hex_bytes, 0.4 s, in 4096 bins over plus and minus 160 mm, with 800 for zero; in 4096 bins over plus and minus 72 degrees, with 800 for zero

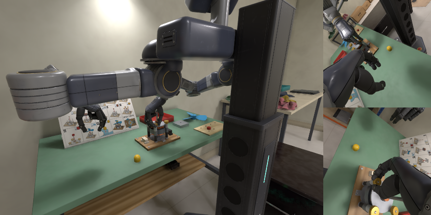R -33 277 712, 10 99 8, -94 12 -31, 11, tips 12 33 123, 24 53 122, 6 64 125, -10 41 57, -22 41 51. L -285 235 574, -1 100 1, -96 0 -28, 40, tips 15 -19 124, 24 -74 125, 7 -74 125, -10 -40 66, -22 -39 59. Base. Camera 388, 0 26 97, 100 2 0

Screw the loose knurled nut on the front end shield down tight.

7EB7F17F780F827928FFF7E77F78078008008008008108037F480C7F37FC80C7F8805801800800800800958800800800800800800800800800800800800800800800800800800
